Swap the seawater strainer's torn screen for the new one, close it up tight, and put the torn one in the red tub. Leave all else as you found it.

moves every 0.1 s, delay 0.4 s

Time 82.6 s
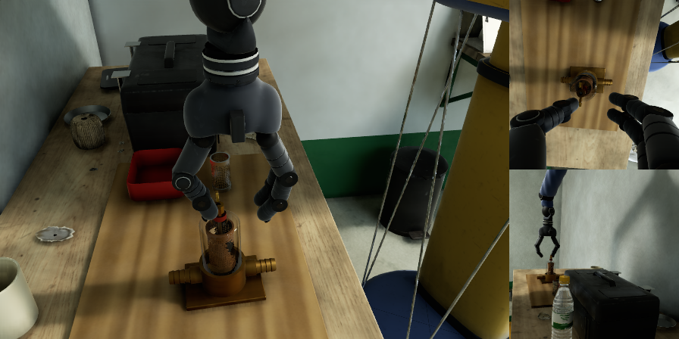C534 R493588359500600500599500517050t500462677i515534678m485534678e473438445

R488501497
R493499499
hold
hold
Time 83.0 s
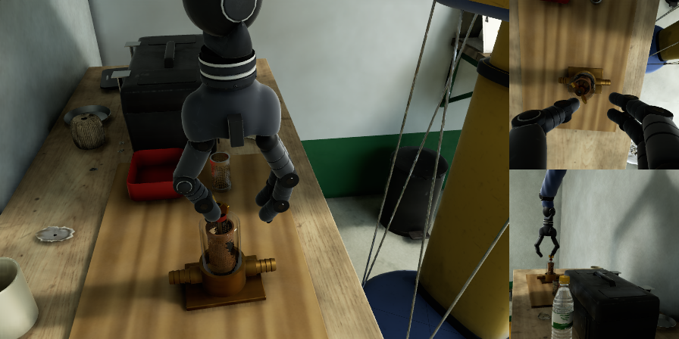C534 R493588359503600503599497517048t500464677i515534678m485534678e474439443

hold
Rt500504500i500496500m500497500
R501499500t500512500i500488500m500488500
Rt500512500i500488500m500488500
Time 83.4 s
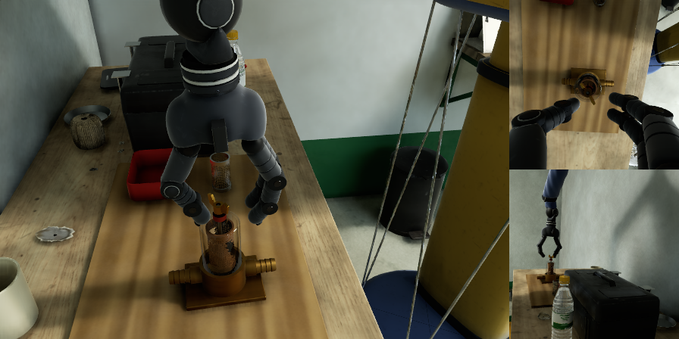C534 R490589358504600506598495517048t500464677i515534678m485534678e474439442

Rt500504499i500497499m500497499
R502499500t500514495i500489497m500489497
Rt500504499i500496499m500497499
Rt500513496i500489497m500489497
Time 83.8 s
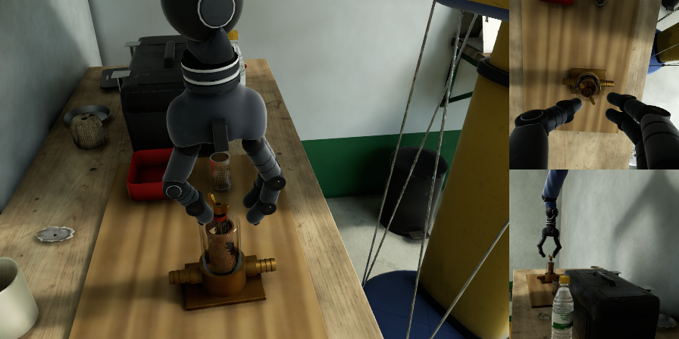C534 R490589358504600506598495517041t500468677i515531678m485531678e474439442

Rt500498503i500500502m500500502
Rt500500503i500499502m500499502
Rt500499503i500500502m500500502
Rt500503501i500496501m500496501
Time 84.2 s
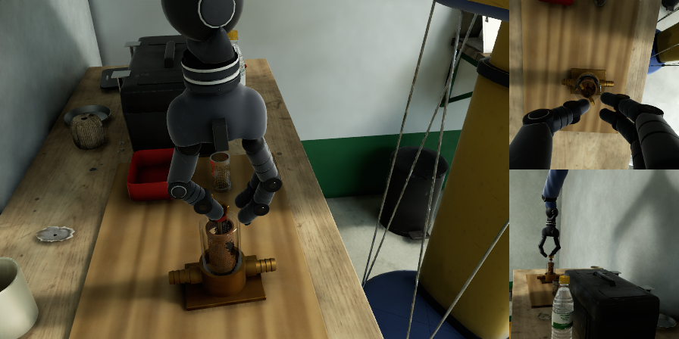C534 R490589358504600506598495517016t500481674i515520677m485520676e474439442

Rt500506500i500495500m500495500
Rt500506500i500495500m500495500
Rt500506500i500494500m500494500
Rt500506500i500494500m500495500
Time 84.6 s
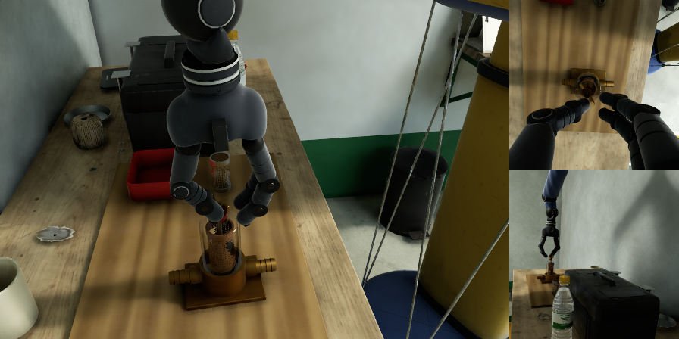C534 R490589358504600506598495517014t500482677i515518678m485518678e474439442

Ri500494500m500495500
Rt500502499i500498499m500498499
Rt500507496i500495497m500495497
Rt500512494i500491495m500492496
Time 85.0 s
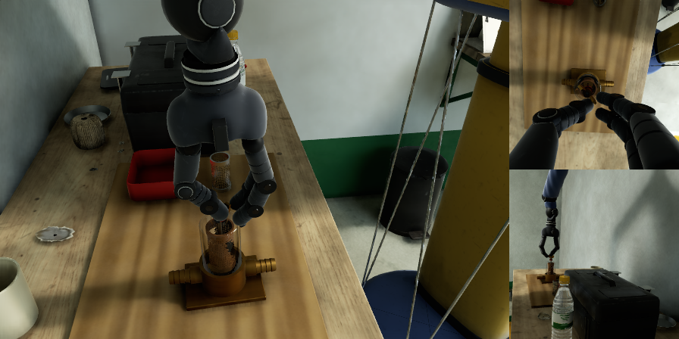C534 R490589358504600506598495517001t500489677i515512678m485512678e474439442

Rt500514493i500489495m500491496
Rt500512494
hold
R502497500
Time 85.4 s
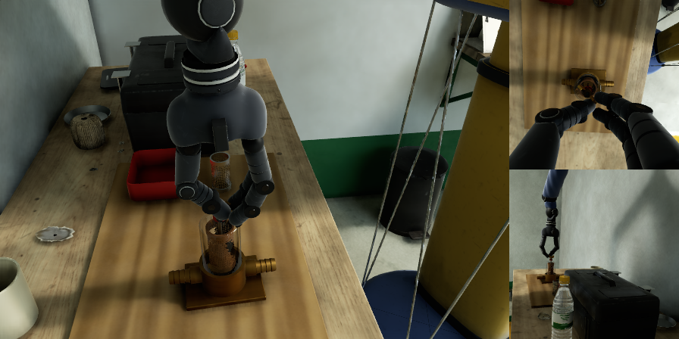C534 R490589358504600506598495517000t500492676i515509678m485508677e474439442

R502495500i500489495
R502493499
R502491499
R502490500
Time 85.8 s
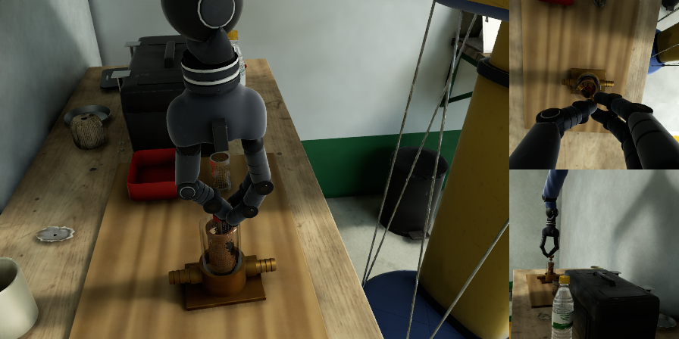C534 R490589358504600506598495517000t500494675i515509678m485505676e474439442

R501490500
R501492500
hold
R502498499
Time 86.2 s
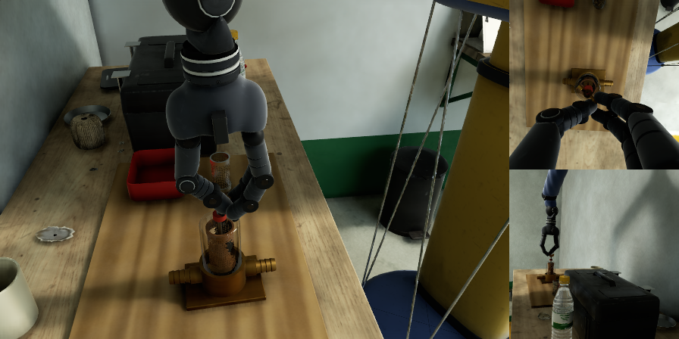C534 R490586358504600505598495517000t500494675i515509678m485505676e474438443

hold
hold
R503499505
R505498513
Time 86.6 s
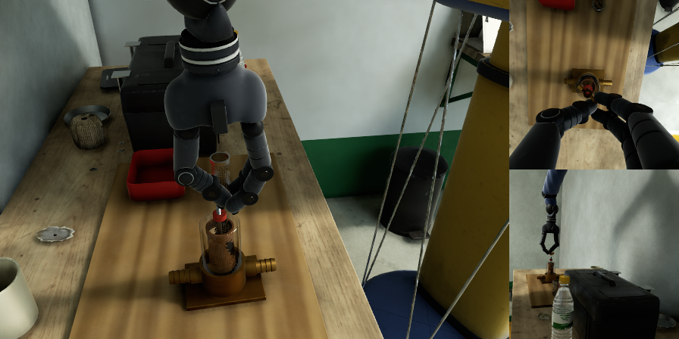C534 R490584358504600506598495517000t500494675i515509678m485505676e474436444

R507498524e494494516
R510498534
R512504541
R513513543
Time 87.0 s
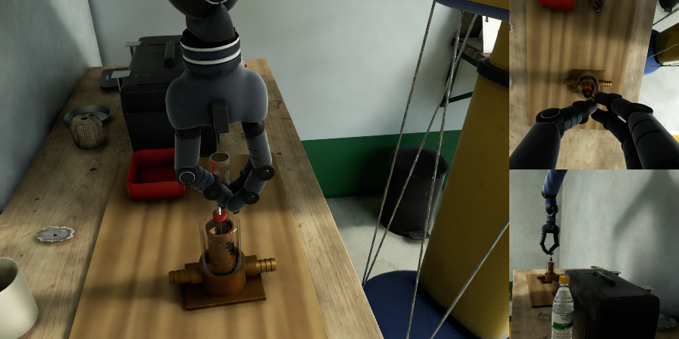C534 R490584360504600506598495517000t500494675i515509678m485505676e474436444

R511526536
R508538526e491526508
R506546517501501500500e494532498
R505548511t500510496i500488495e491545503
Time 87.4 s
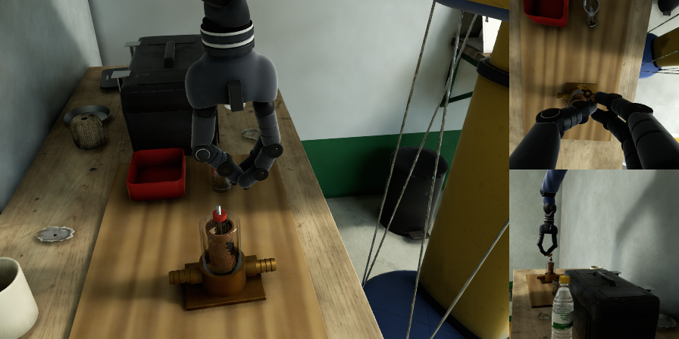C534 R493584372504600505598495517000t500494675i515509678m485505676e470433454

R504548508e490555507
R503547507e492553507
R502540504e494551508
R502532501
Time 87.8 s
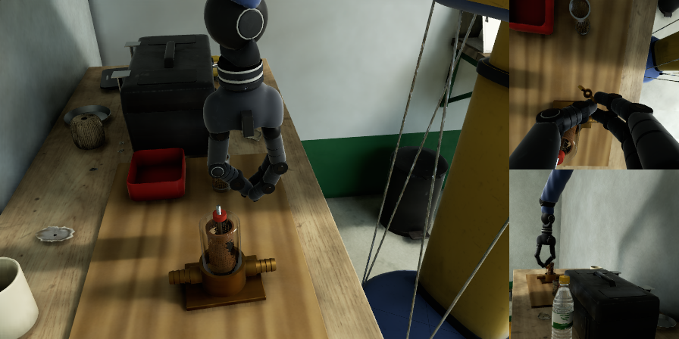C534 R496599385504600506599495516000t500494675i515509678m485505676e466443458

R502521500e497541512
R502510499e497531513
R501505500e498516509
hold
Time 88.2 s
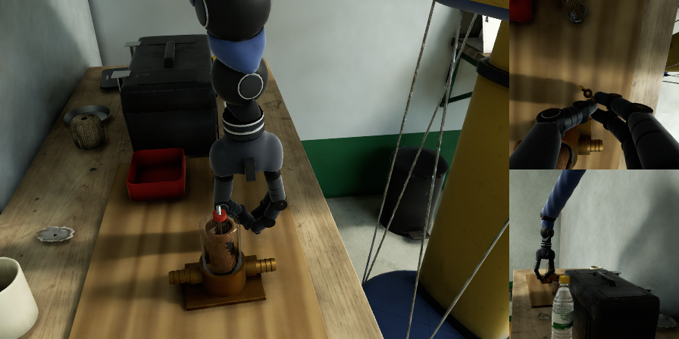C534 R497619388505600506599494516000t500494676i515509678m485505676e463465461

hold
hold
Rt500505498i500493498m500497499
Rt500501500i500499500m500499500
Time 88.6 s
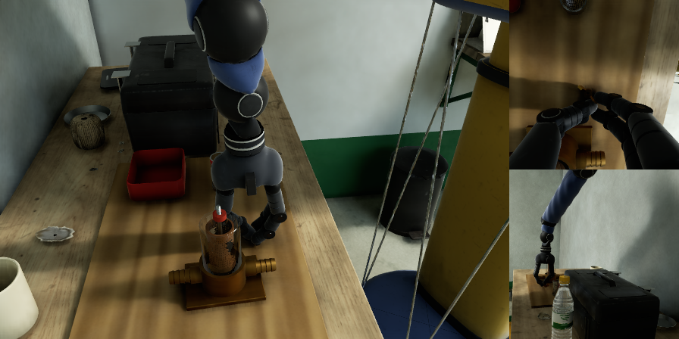C534 R497626388504600506599495516000t500494676i515509678m485505676e462476464

R501499500t500498500i500501500m500502500
Rt500497500i500503500m500503500
Rt500496499i500504499m500504499
Rt500489500i500508499m500509500
Rt500478501i500517500m500518502
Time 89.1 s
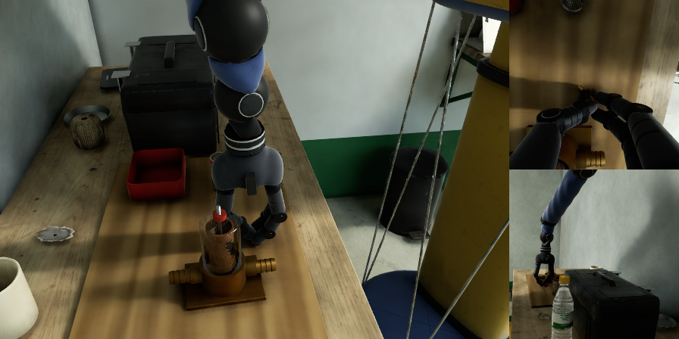C534 R497626388504600506599495516000t500494676i515509678m485506676e462476464

Rt500468500i500523500m500525502
Rt500460499i500526501m500529502
Rt500458496i500522500m500525500
Rt500468496m500516500
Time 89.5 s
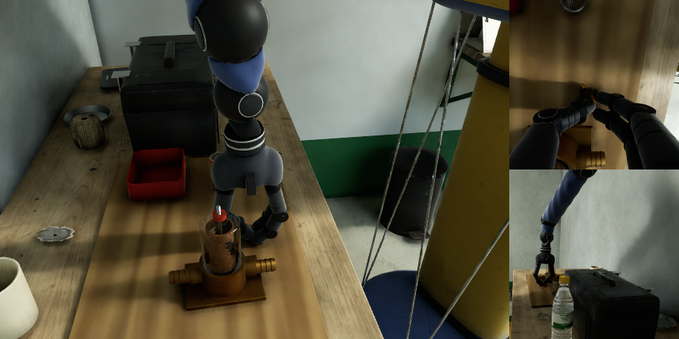C534 R497626388504600506599495516000t500489675i515514678m485510676e462476464

Rt500486499
Rt500508503
Rt500516504
Rt500515503
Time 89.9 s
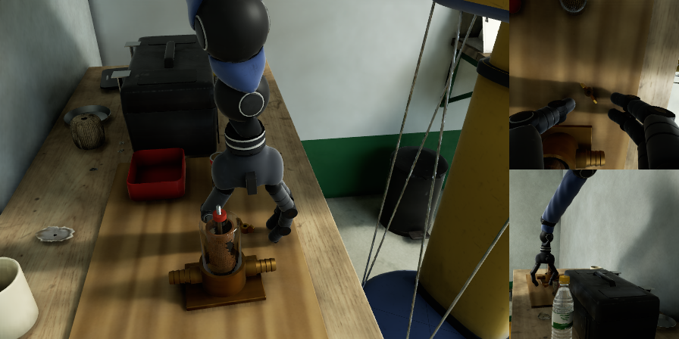C534 R497626388504600506599495516058t500456675i515537678m485536678e462476464

Rt500511502
Rt500509501
hold
R502498500t500506500
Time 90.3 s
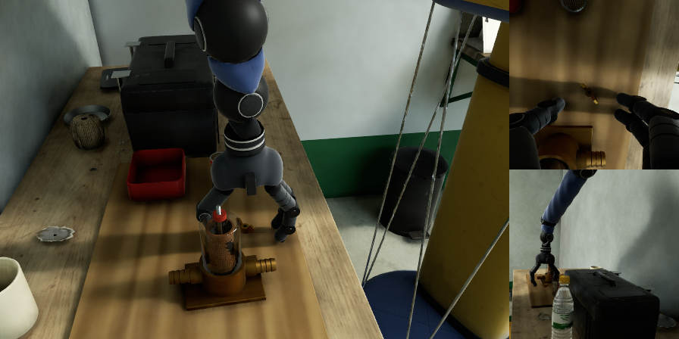C534 R496626388504600506599495516083t500441675i515547678m485547678e462476464

R502494500t500505500
R502485500t500501500
R501473500t500497500
R501461499
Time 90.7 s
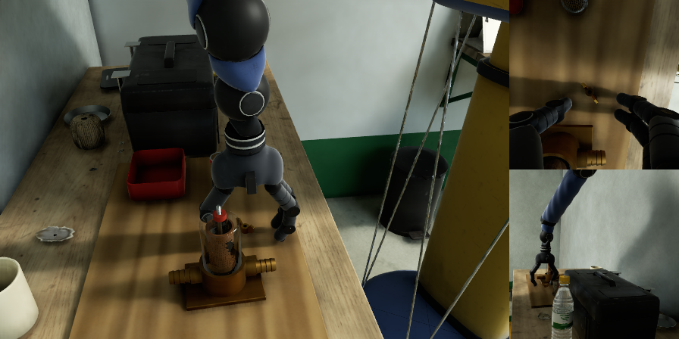C534 R496625388503600505599496516074t500451677i515547678m485547678e462476464

R502452499t500497500e498467507
R502447499
R501446499
R499449495
